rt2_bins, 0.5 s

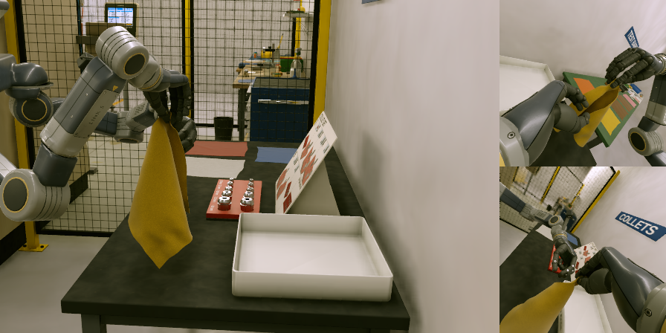R 542 -136 357, 10 41 -91, 22 88 42, 0, tips 14 44 123, 22 50 126, 5 48 126, -12 47 122, -28 49 110. L 521 -63 283, -29 -91 -30, -95 30 0, 9, tips 16 -38 122, 23 -62 124, 6 -63 123, -10 -40 65, -21 -39 59. Base. Camera 771 -1197 554, -5 96 -27, 100 6 2

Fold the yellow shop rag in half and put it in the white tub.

0 128 128 128 128 128 128 255 128 128 128 128 128 128 128 128 128 128 128 128 128 128 128 124 106 132 120 130 134 205 126 146 135 129 121 130 128 122 132 128 128 131 128 128 130 128 128 128
